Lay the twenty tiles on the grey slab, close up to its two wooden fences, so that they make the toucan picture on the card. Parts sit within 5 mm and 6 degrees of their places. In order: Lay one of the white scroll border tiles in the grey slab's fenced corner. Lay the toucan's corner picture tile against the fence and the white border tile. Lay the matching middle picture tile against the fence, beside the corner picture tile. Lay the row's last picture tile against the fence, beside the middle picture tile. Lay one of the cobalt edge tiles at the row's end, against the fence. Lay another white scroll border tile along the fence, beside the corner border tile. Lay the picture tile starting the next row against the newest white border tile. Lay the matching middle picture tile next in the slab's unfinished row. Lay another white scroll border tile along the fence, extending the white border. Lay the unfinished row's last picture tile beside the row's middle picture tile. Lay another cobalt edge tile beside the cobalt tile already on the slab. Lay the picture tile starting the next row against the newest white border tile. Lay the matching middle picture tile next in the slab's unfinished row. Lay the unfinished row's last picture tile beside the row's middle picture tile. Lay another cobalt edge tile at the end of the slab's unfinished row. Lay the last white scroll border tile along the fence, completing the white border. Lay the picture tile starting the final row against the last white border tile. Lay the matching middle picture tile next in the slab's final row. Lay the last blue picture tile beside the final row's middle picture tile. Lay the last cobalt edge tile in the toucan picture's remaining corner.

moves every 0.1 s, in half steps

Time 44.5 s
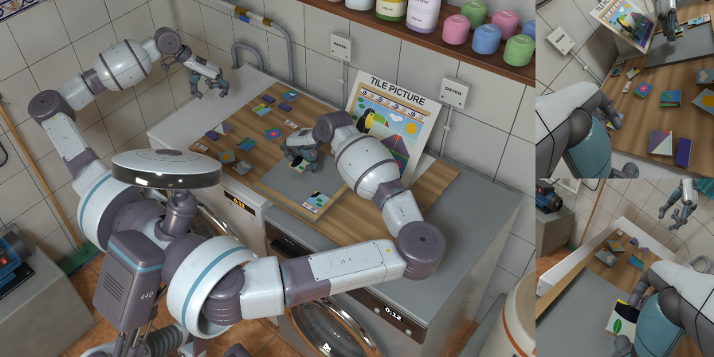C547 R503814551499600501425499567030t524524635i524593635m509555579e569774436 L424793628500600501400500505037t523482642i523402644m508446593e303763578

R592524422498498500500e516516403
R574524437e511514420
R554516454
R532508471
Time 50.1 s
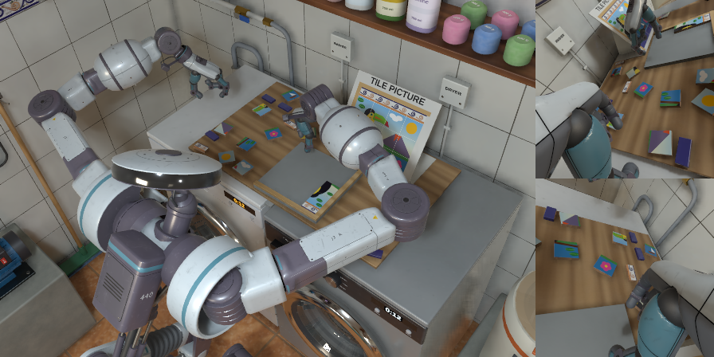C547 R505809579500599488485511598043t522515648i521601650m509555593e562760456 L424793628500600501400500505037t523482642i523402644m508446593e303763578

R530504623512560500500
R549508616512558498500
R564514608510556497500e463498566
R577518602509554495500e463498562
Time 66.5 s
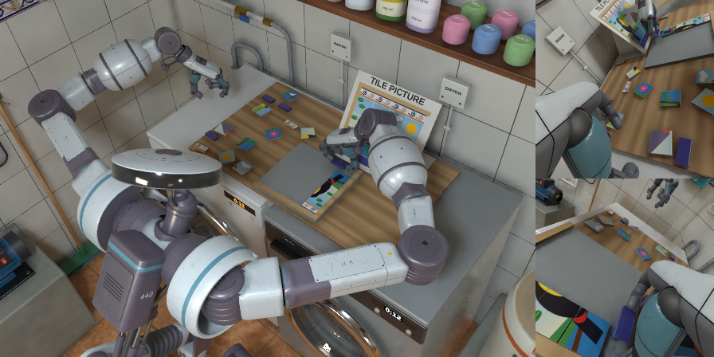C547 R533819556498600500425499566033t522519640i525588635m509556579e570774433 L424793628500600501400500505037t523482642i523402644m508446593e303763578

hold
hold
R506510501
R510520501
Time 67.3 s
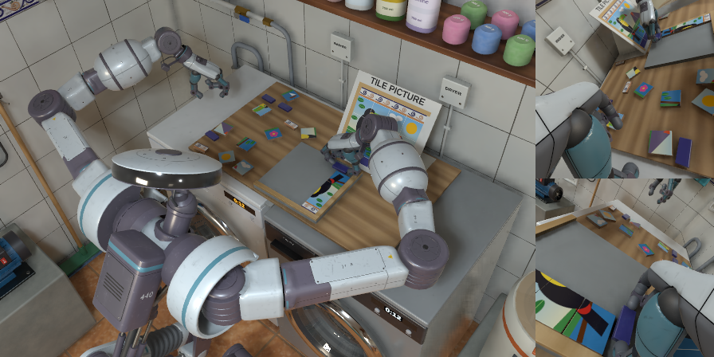C547 R534823556498600500425499566033t521519640i525588635m509556579e570776431 L424793628500600501400500505037t523482642i523402644m508446593e303763578

R493510493
R495512495
hold
hold
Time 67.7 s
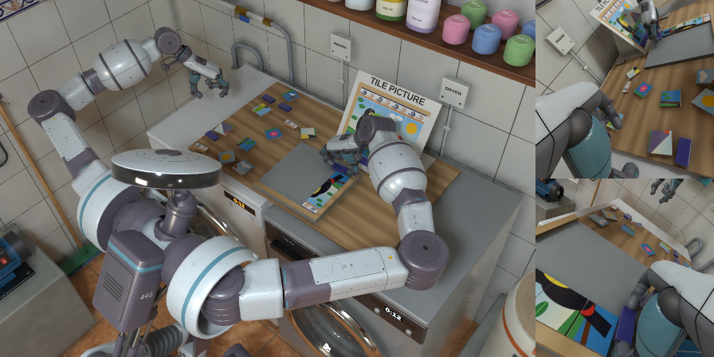C547 R533824555499600500425500566033t519519639i525588635m509556579e570776431 L424793628500600501400500505037t523482642i523402644m508446593e303763578

Rt505510500m500500499
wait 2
R500508498t501505500i500496499
R500506498t499500500i500499500m500500501
R500500498t500499501i500501500
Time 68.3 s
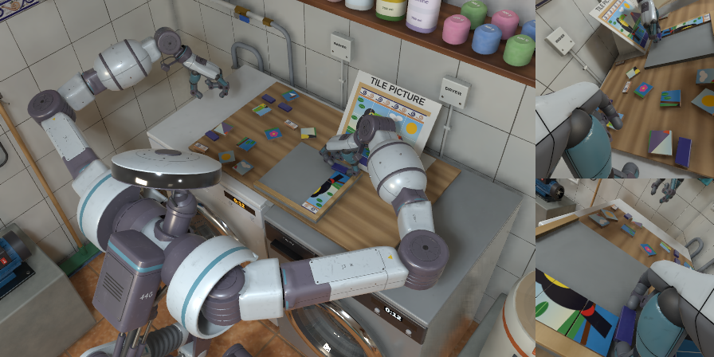C547 R533824555499600500424500566034t518518639i525589635m509556579e570776431 L424793628500600501400500505037t523482642i523402644m508446593e303763578

R500494498500500502500t499499503
R502490500t499499502i500500499
R502488502498500500500t499499502i500501499
R503488506493500491500t497494508i499505503e497474521
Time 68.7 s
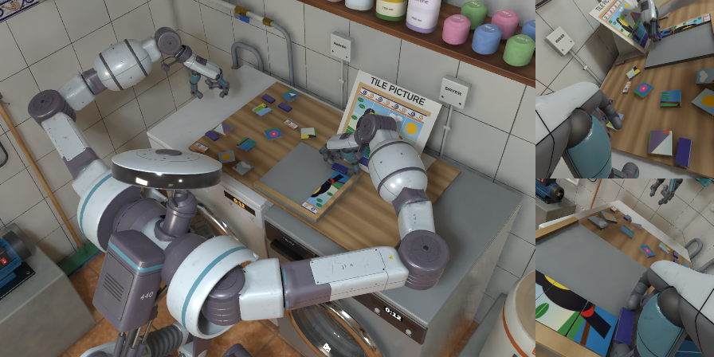C547 R533822555499600500424499566036t517517641i525589635m509556579e570776431 L424793628500600501400500505037t523482642i523402644m508446593e303763578

R503488508486500484500t501498507i498506508m500499506e495458533
R503488504483500480500t503501502m500500507
R507492495483500480500t505504497i499503505m500500507
R514494484t503504495m500500507
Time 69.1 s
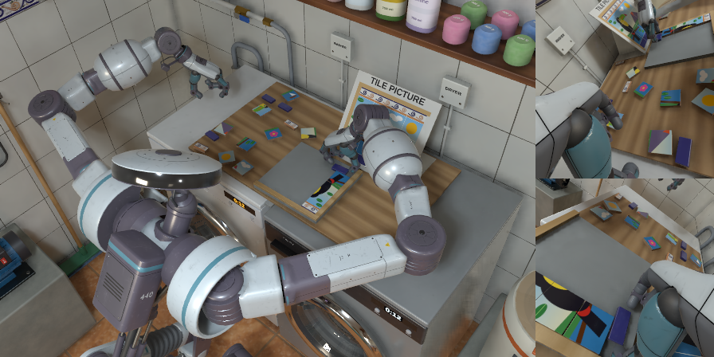C547 R534820555510599489425515565040t520516646i523596643m509556586e569768437 L424793628500600501400500505037t523482642i523402644m508446593e303763578

R523498474495500495500t503502496m500499506
R520500473m500499504
R513500478
R508500487m500500501
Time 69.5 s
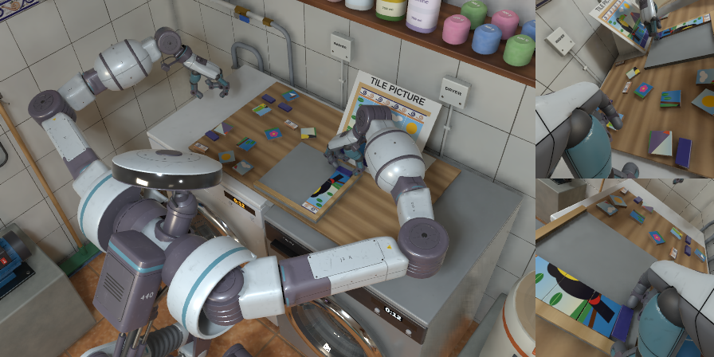C547 R538820550513598487426518564038t522518643i523598644m509554592e569768434 L424793628500600501400500505037t523482642i523402644m508446593e303763578

R507500491
R505500495
hold
hold
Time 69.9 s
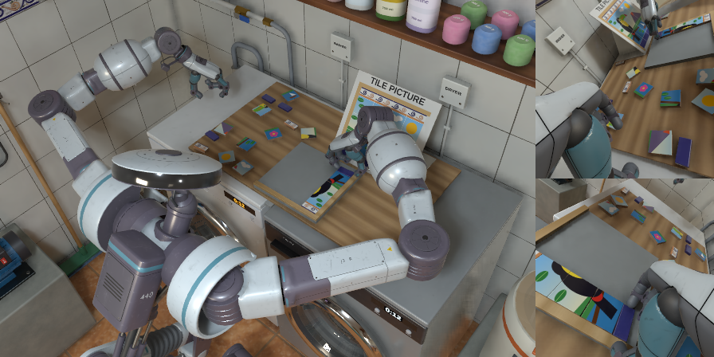C547 R539819549512598487426518564038t523518643i522598644m509554593e570768432 L424793628500600501400500505037t523482642i523402644m508446593e303763578

hold
R495498505t499499503i499501503
R489490510t499497506i499503507
R485474510e496478515
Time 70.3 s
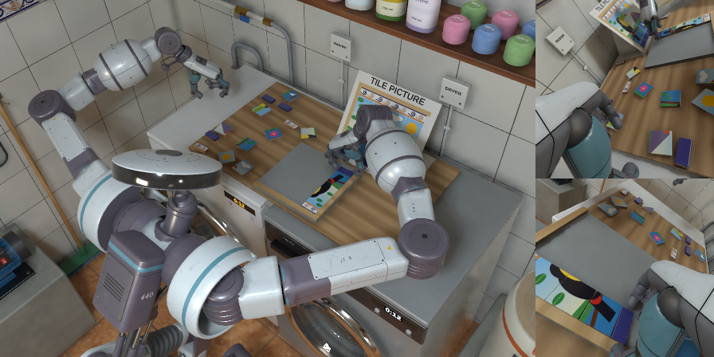C547 R538819550512598487426518564041t522516646i522600648m509554593e570768433 L424793628500600501400500505037t523482642i523402644m508446593e303763578

R483460511i500501502
R462466516502500500500
R432486522504498499500
R402490532508496499500e491492536
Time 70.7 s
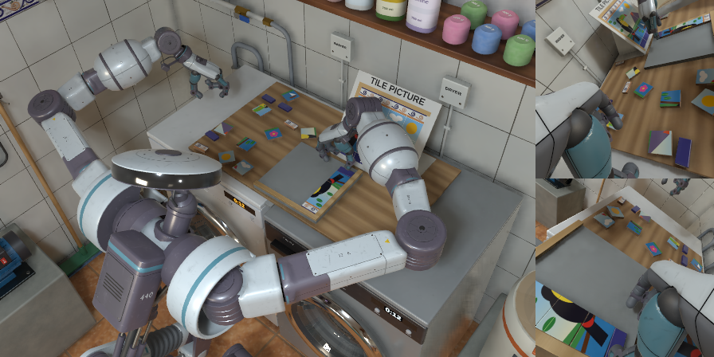C547 R528813554513599489425517564043t522515649i522601650m509554593e569764437 L424793628500600501400500505037t523482642i523402644m508446593e303763578

R384486537508496501500e487488548
R372480539508496501500e482486559
R370484539508496501500e479488564
R371486541510496501500e475484566
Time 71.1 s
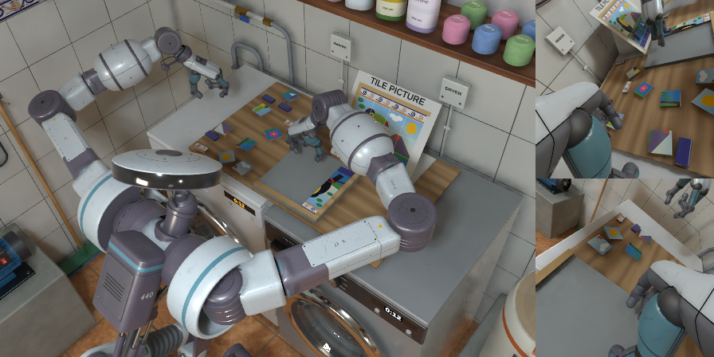C547 R503810562513599494423514563043t522515649i522601650m509554593e565762449 L424793628500600501400500505037t523482642i523402644m508446593e303763578

R371490541510496503500e472486569
R371494541510496503500e470490569
R371496541510498503500e463490576
R370500539508498501500e459492579
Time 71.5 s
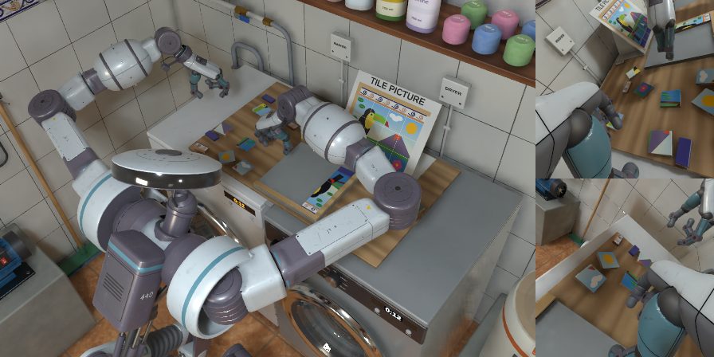C547 R478808571513599501422510562043t522515649i522601650m509554593e559758463 L424793628500600501400500505037t523482642i523402644m508446593e303763578

R370502539508496501500e453492582
R371506541510496503500e449492580
R371506543510496503500e445492579
R371508541510498503500e439492580
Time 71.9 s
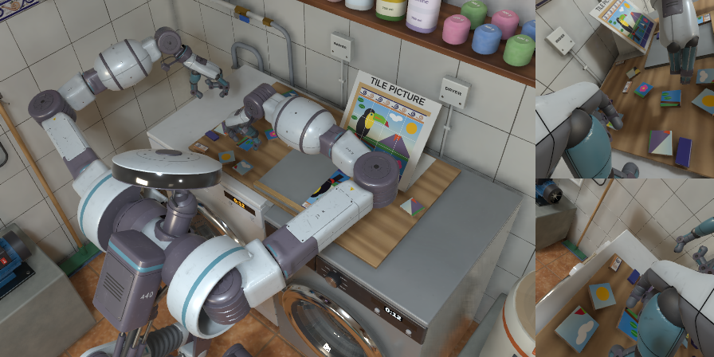C547 R455809578513599506421507561043t522515649i522601650m509554593e548756480 L424793628500600501400500505037t523482642i523402644m508446593e303763578

R371512541510498503500e433496580
R371516541510496503500
R375518540510496501500
R384522537510498501500e427508569
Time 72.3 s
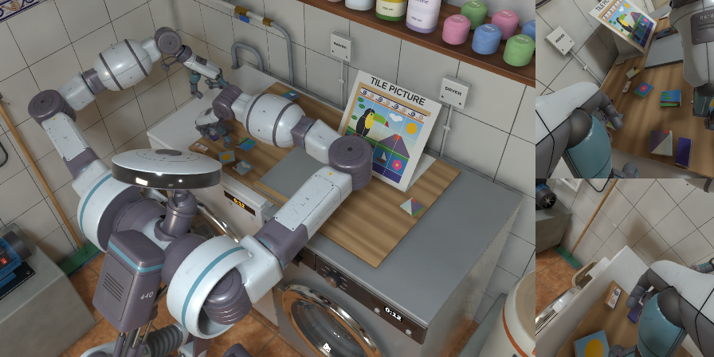C547 R426812588512599512419503559043t522515649i522601650m509554593e534756497 L424793628500600501400500505037t523482642i523402644m508446593e303763578

R396520533510498501500e432502558
R421518526e449508542
R448514518506498501500e466508527
R477512509e486510512
